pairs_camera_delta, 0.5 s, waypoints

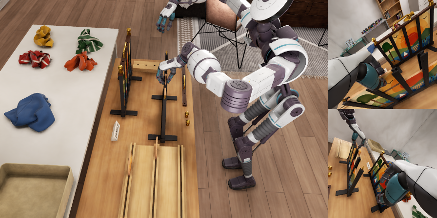R 9 -525 2085, -15 81 57, -64 36 -68, 41, tips 21 27 153, 30 88 155, 6 88 154. L 11 -165 1828, -9 73 68, 99 10 2, 2, tips 22 -47 153, 30 -70 155, 6 -70 155. Base. Camera 1453, 4 -74 -67

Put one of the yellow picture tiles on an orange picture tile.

R: position x=+0 y=+0 z=+0 rotation rx=+0.2 ry=+0.2 rz=+0.0 grip=+1 thumb thumb_x=+0 thumb_y=+1 thumb_z=+0 index index_x=+0 index_y=+0 index_z=+0 middle middle_x=+0 middle_y=+0 middle_z=+1 | L: position x=-1 y=+11 z=+10 rotation rx=+0.0 ry=-0.1 rz=+0.1 grip=+3 thumb thumb_x=+0 thumb_y=+2 thumb_z=+0 index index_x=+0 index_y=-2 index_z=+0 middle middle_x=+0 middle_y=-1 middle_z=+0 | base forward=+0 left=+0 turn_left=+0.0
